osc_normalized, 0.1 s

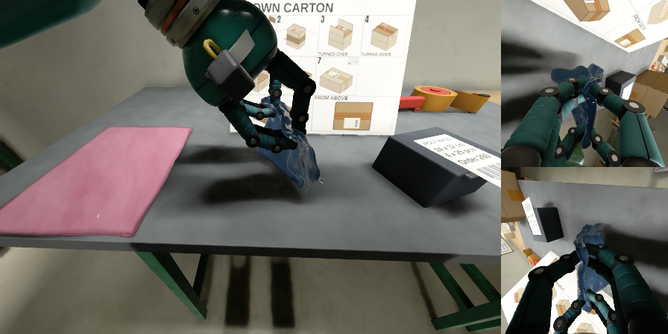R 390 -86 119, 4 -64 -77, -5 77 -64, 0, tips 0 -12 145, 12 5 146, -12 5 146. L 488 -77 114, 3 -63 -78, 5 -78 63, 0, tips 0 15 144, 12 1 145, -12 1 145. Base. Head -7 40. Camera 192 -10 235, 76 -9 -65, -12 -99 0

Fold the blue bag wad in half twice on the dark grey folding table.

[0.002, 0.027, -0.029, -0.011, -0.008, 0.000, 1.00, 0.000, 0.000, 0.000, 0.000, 0.000, 0.000, 0.000, 0.000, 0.000, -0.005, 0.032, -0.024, -0.029, -0.005, 0.011, 1.00, 0.000, 0.000, 0.000, 0.000, 0.000, 0.000, 0.000, 0.000, 0.000, 0.000, 0.000, 0.000, 0.000, 0.000]
